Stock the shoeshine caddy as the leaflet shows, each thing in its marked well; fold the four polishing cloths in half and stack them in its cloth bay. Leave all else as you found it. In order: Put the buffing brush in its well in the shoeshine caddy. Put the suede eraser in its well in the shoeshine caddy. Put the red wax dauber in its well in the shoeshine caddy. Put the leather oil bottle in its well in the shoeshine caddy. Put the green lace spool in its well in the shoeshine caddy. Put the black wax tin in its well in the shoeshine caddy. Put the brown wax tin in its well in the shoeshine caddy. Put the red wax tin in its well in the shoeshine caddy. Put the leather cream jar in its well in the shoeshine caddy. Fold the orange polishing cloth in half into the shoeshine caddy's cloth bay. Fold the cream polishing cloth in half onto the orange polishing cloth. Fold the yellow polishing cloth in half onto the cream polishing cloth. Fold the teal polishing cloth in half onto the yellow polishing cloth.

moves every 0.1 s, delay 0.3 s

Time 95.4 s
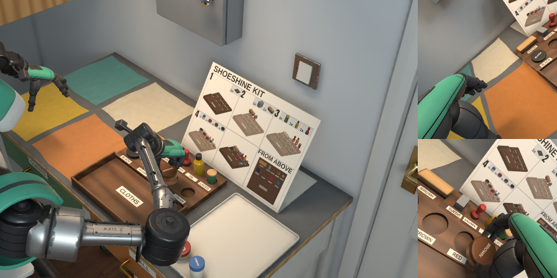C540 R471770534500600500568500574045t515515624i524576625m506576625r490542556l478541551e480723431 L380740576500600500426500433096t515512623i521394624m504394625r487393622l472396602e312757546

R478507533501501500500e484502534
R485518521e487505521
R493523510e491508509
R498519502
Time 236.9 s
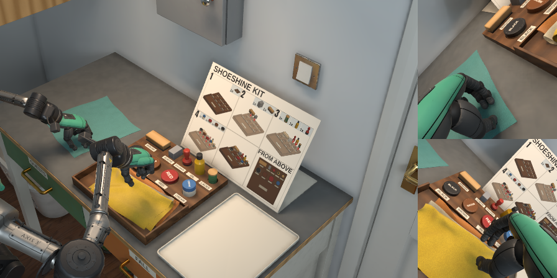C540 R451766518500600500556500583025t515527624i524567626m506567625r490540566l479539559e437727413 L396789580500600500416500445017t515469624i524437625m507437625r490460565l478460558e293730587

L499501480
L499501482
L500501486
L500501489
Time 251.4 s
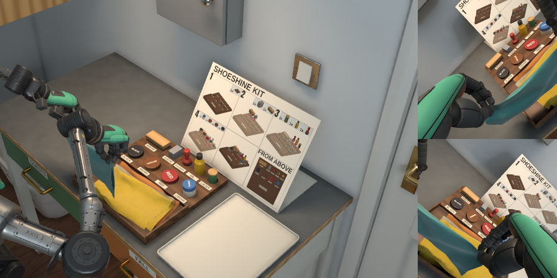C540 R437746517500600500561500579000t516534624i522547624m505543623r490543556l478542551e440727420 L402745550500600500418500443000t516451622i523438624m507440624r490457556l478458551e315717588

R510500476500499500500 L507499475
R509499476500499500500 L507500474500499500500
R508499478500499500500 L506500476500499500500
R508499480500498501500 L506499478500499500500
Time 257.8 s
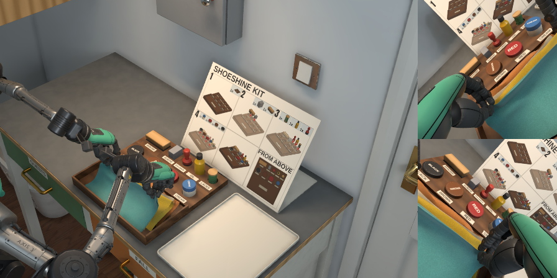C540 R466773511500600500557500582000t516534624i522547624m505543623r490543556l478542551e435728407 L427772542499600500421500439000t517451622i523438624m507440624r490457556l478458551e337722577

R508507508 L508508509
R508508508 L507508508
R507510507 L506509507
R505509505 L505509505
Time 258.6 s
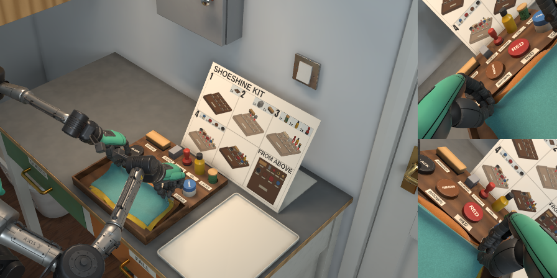C540 R473780518500600499556500583000t516534624i522547624m505543623r490543556l478542551e435734416 L434779549499600500421500439000t517451622i523438624m507440624r490457556l478458551e339724575

hold
L500500500
hold
hold
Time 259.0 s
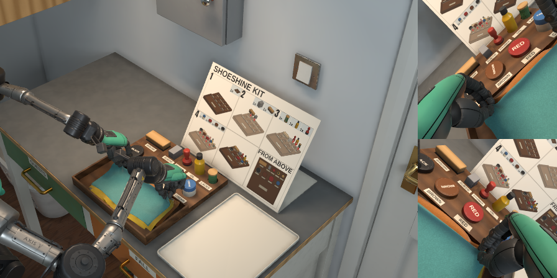C540 R473781519500600500556500583000t516534624i522547624m505543623r490543556l478542551e435735417 L434780549500600500421500439000t517451622i523438624m507440624r490457556l478458551e339725575

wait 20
Rt501520493i499491496m500496497r500499501l500500501 Lt501486493i499507498m499508497r500501501l500500501
Rt500509497i501503500m501508501r500498504l501498504 Lt500501499i499502500m499501499r500500503l501502504
Rt499497500i501514502m501518502r500498508l501498506 Lt499517502i500497501m500495501r500502508l501502506
Rt498492501i501518501m500520502r500498508l501498507 Lt499522502i500495501m500493501r500502508l501502507
Rt498488502i500518500m499520502l500499504 Lt499522502i501494501m500492502
Rt499493501i500510499m499509501r500499503l500499503 Lt499511500i500497500m500496500r500501503l500501503
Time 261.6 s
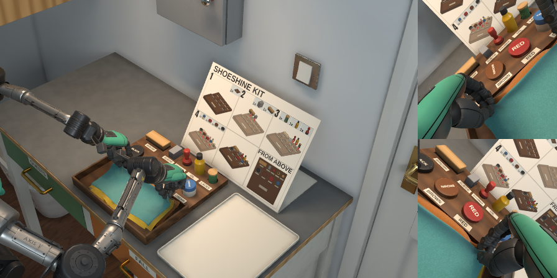C540 R473781519501600500557500583000t517536623i524549625m507547623r490542558l478541553e435735417 L434780549500600500421500439000t516452622i523438625m506441624r490457558l478459553e339725575

Rt500498500i499503500 Lt500503500m500499500
Rm500499500r500500501
Lr500500501
R499499499 L499499500
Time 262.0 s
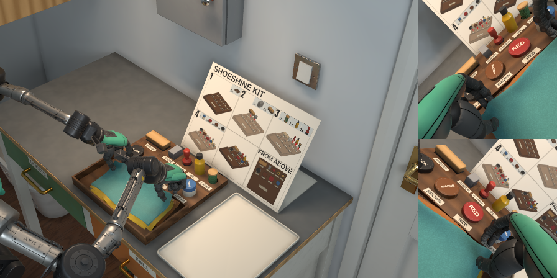C540 R473781519501600500557500583027t515526625i524568625m506568625r490540565l479539559e435735417 L434780550500600500421500439026t515474624i524433625m506433625r490460565l478461559e339725575

R499498499 L499498499
R499498499
R499497500 L499497499
R499496500 L499496500
R500492500 L500493500e500494502
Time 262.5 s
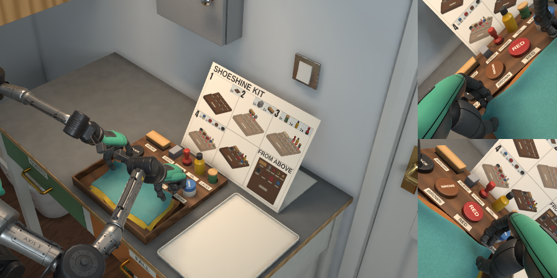C540 R473781518501600500556500583026t515526624i523567626m506567625r490540566l479539560e435735417 L434780549500600500421500439025t515473624i523433625m506433625r490460566l478461560e339725575

R500487499 L500488499e500492503
R499481499 L499482499e500491503
R498476499 L499478499e500491503
R497472496 L497474499e499489504
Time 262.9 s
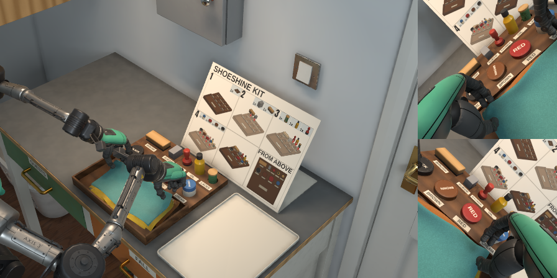C540 R473778518501600500557500582026t515527624i523567626m506567625r490540566l479539560e436734416 L434778549500600500421500439025t515473624i523433625m506433625r490460566l478461560e339724575

R496470493 L494472498e498488505
R493473487 L490472498
R489478481 L484476497
R486482476 L478480495
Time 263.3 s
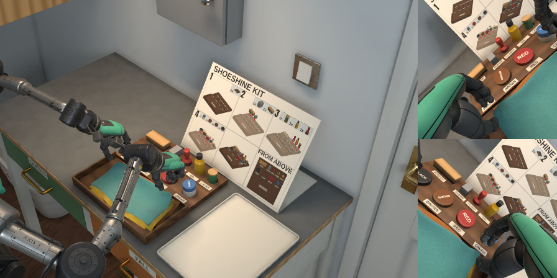C540 R472768517501600500557500582026t515527624i523567626m506567625r490540566l479539560e437732416 L433768549500600500421500439025t515473624i523433625m506433625r490460566l478461560e339720577

R485484474 L475483495
R486486475 L475485495
R488488477 L477486496
R490490481 L480489497
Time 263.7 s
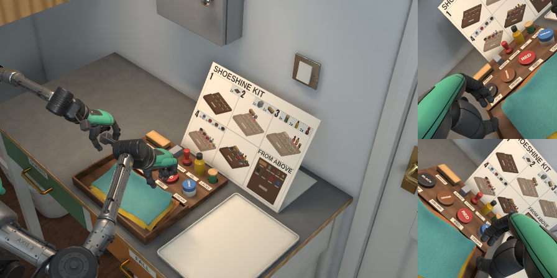C540 R467759508501600500557500582026t515527624i523567626m506567625r490540566l479539560e436725408 L425758547500600501421500439025t515473624i523433625m506433625r490460566l478461560e335716580

R491492484 L484491497
R493494488 L489494497
R496496493 L493496499e496495502
R498498497 L496498499
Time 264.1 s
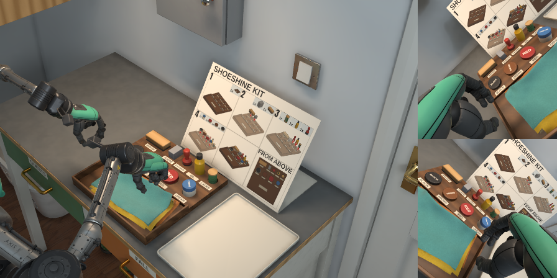C540 R462754499501600500557500582026t515527624i523567626m506567625r490540566l479539560e432715397 L416753546500600501421501439025t515473624i523433625m506433625r490460566l478461560e329714584

hold
hold
R500500500
Ri500501500 Lt500501500i500499500m500499500
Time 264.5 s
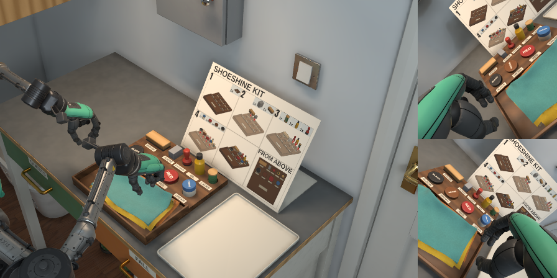C540 R461752496501600500557500582026t515527624i523567626m506567625r490540566l479539560e430709393 L413751545500600501421500439025t515473624i523433625m506433625r490460566l478461560e327713584

Rt500494500i500506500m500506500 L499499500t500506500i500494500m500493500
R498499501t500488500i500512500m500511500 L498499501t500512500i500488500m500488500
R496499502t500484500i500516500m500516500 L496499503t500516500i500484500m500484500
R493498504t500482500i500517500m500517500 L494498504t500518500i500482500m500483500
R490497505t500482500i500518500m500518500 L491498505t500518500i500482500m500482500
R488496506t500482500i500518500m500518500 L488497506t500516501i500483500m500482500
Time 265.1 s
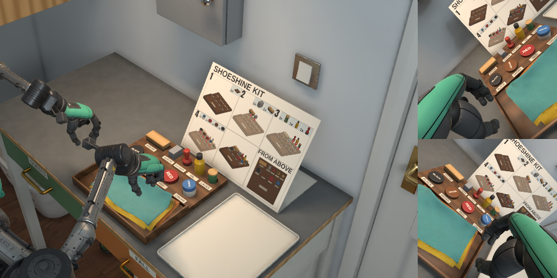C540 R460752497500600500557500582036t515522624i523572626m506573625r490540566l479539560e430709393 L413751545500600501421500439036t515479624i523427625m506427625r490460566l478461560e327713585

R486496508t500484499i500517498m500518500 L485497508t500517499i500487500m500483500
R484496509t500488498i500510498 L484497509
R483496509 L484496509i500495499
R483495509 L484496509
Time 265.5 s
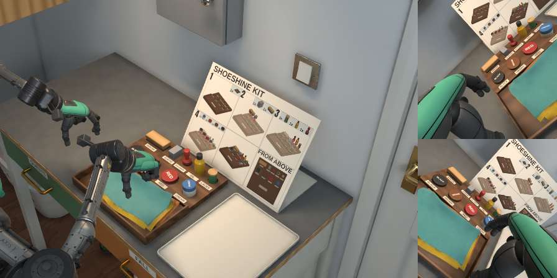C540 R457751499501600500557500582081t515499625i524596626m506595626r490540566l479539560e431711394 L409750547500600500421500439081t515501625i523404626m506405626r490460566l478461560e323712586

R484495509 L484496509
R484496509 L484496509
R483496509 L484496509
R483496509 L484496510
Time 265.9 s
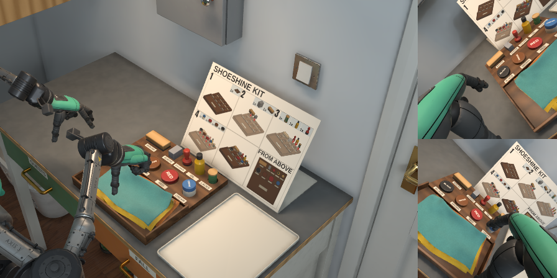C540 R450749503501600500557500582096t515488623i524605625m506607626r490540566l479539560e433716398 L402749551500600501421500439096t515512623i524395625m506394626r490460566l478461560e315712589

R483496509 L484496509499499500500e479495504
R483495509 L484496509
R483495509 L484496509500500500500
R484496509 L484496509
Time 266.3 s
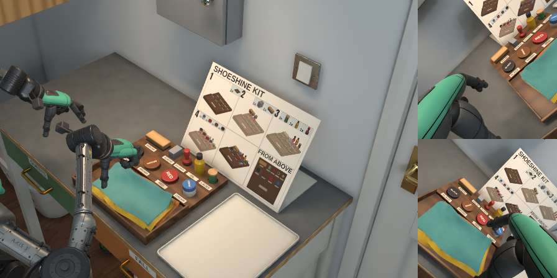C540 R442748506501600500557500582096t515487623i524605625m506607626r490540566l479539560e435720404 L395747555500600501421500439096t515512623i524395624m506394626r490460566l478461560e307712591

R483496509 L484497509
R483495509501500500500 L484497509
R484495509 L483496509
R484496509 L483496509
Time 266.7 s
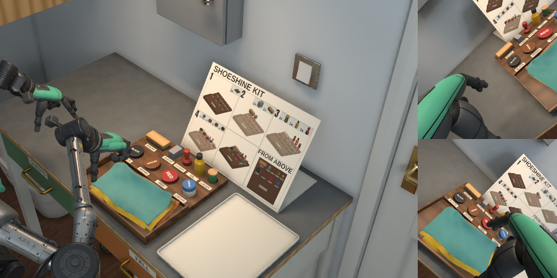C540 R435746510501600500557500582096t515487623i524605625m506607626r490540566l479539560e437725411 L388746559500600500421500439096t515512623i524395624m506394626r490460566l478461560e298710592

R484496509 L485496509
R485496508 L486497509
R487497507 L488497507
R490498505 L490497505
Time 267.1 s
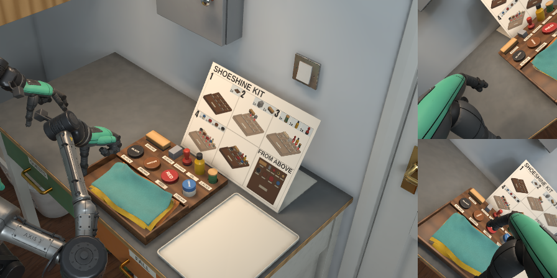C540 R427744515501600500557499582096t515487623i524605625m506607626r490540566l479539560e439729421 L380744564500600500421501439096t515512623i524395624m506394626r490460566l478461560e286709591

R493498504 L493498504
R496499502 L496499502
R498499501 L498499501
hold
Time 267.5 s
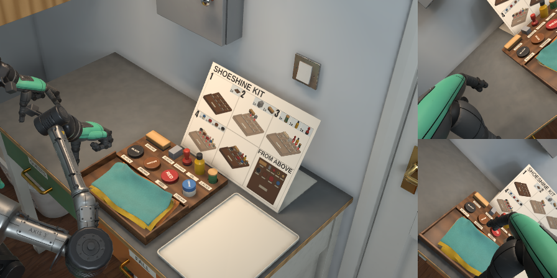C540 R423743517501600500557499582096t515487623i524605625m506607626r490540566l479539560e440730425 L376743566500600500421501439096t515512623i524395624m506394626r490460566l478461560e280708590

hold
L500500500
hold
hold
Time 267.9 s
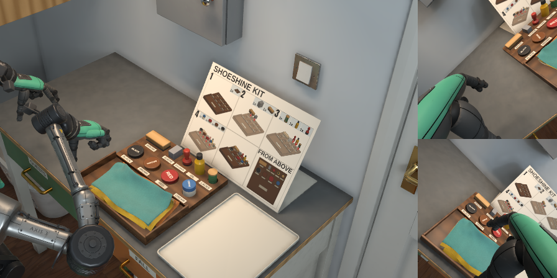C540 R421742518501600500557499582096t515487623i524605625m506607626r490540566l479539560e440731427 L375743567500600500421500439096t515512623i524395624m506394626r490460566l478461560e279708589

hold
hold
hold
hold
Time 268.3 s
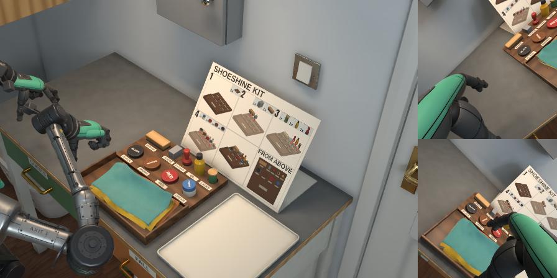C540 R421742518501600500557499582096t515487623i524605625m506607626r490540566l479539560e440731427 L375743567500600500421500439096t515512623i524395624m506394626r490460566l478461560e279708589

hold
hold
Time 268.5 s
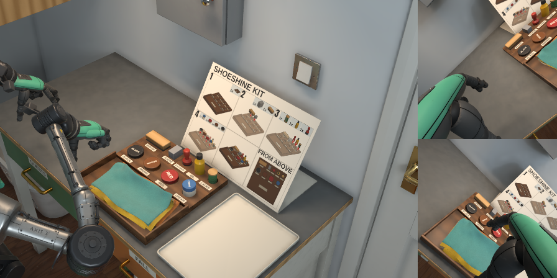C540 R421742518501600500557499582096t515487623i524605625m506607626r490540566l479539560e440731427 L375743567500600500421500439096t515512623i524395624m506394626r490460566l478461560e279708589

hold
hold
hold
hold
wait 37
done
